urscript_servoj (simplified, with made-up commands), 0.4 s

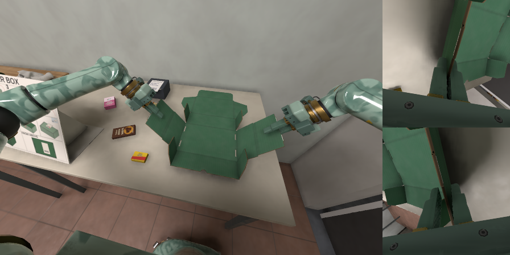R joints 88 55 -74 95 135 -85 59, 546 -198 114, 0 60 -80, 0 -80 -60, 16. L joints 89 58 -75 94 138 -85 55, 546 224 114, 0 -60 -80, 0 -80 60, 2. Torso joints 215. Base. Head 12 48. Camera 199 16 466, 65 14 -74, 21 -98 0
right: servoj([1.5336, 0.9547, -1.2834, 1.6583, 2.3637, -1.4823, 1.0337])
right: rq_move(218)
left: servoj([1.5469, 1.0057, -1.3040, 1.6365, 2.4108, -1.4913, 0.9643])
left: rq_move(250)
set_torso([0.215])
set_base([0.000, 0.000, 0.0000])
set_head([0.2092, 0.8380])

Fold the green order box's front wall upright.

right: servoj([1.5564, 0.9749, -1.2761, 1.6566, 2.3998, -1.5174, 1.0387])
right: rq_move(185)
left: servoj([1.5459, 1.0061, -1.3033, 1.6378, 2.4106, -1.4900, 0.9630])
left: rq_move(253)
set_base([0.000, 0.000, -0.0002])
